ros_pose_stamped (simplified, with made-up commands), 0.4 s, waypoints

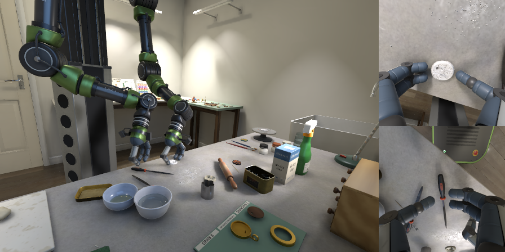R 281 -151 35, 0 0 -100, -14 99 0, 24, tips 0 -21 129, 12 20 131, -12 20 131. L 369 -29 1, 0 0 -100, -24 -97 0, 48, tips 0 33 130, 12 -32 131, -12 -32 131. Base. Camera 642 -701 360, -28 93 -25, 95 30 5
right_pose: {position: {x: 0.2814, y: -0.1514, z: 0.0345}, orientation: {x: -0.068, y: 0.998, z: 0.001, w: 0.002}}
right_gripper: {position: 0.0236}
right_thumb: {thumb_x: 0.0000, thumb_y: -0.0210, thumb_z: 0.1293}
right_index: {index_x: 0.0115, index_y: 0.0197, index_z: 0.1306}
right_middle: {middle_x: -0.0115, middle_y: 0.0197, middle_z: 0.1306}
left_pose: {position: {x: 0.3690, y: -0.0287, z: 0.0014}, orientation: {x: -0.993, y: 0.121, z: 0.000, w: 0.001}}
left_gripper: {position: 0.0483}
left_thumb: {thumb_x: 0.0000, thumb_y: 0.0331, thumb_z: 0.1298}
left_index: {index_x: 0.0115, index_y: -0.0324, index_z: 0.1307}
left_middle: {middle_x: -0.0115, middle_y: -0.0323, middle_z: 0.1307}
base: {forward: 0.0000, left: 0.0000, turn_left: 0.000}

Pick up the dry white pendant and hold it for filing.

right_pose: {position: {x: 0.2814, y: -0.1514, z: 0.0345}, orientation: {x: -0.067, y: 0.998, z: 0.001, w: 0.003}}
right_gripper: {position: 0.0240}
right_thumb: {thumb_x: 0.0000, thumb_y: -0.0212, thumb_z: 0.1294}
right_index: {index_x: 0.0115, index_y: 0.0200, index_z: 0.1307}
right_middle: {middle_x: -0.0115, middle_y: 0.0200, middle_z: 0.1307}
left_pose: {position: {x: 0.3688, y: -0.0288, z: 0.0009}, orientation: {x: -0.993, y: 0.121, z: 0.000, w: 0.002}}
left_gripper: {position: 0.0374}
left_thumb: {thumb_x: 0.0000, thumb_y: 0.0281, thumb_z: 0.1298}
left_index: {index_x: 0.0115, index_y: -0.0273, index_z: 0.1307}
left_middle: {middle_x: -0.0115, middle_y: -0.0273, middle_z: 0.1307}
base: {forward: -0.0002, left: 0.0000, turn_left: 0.000}
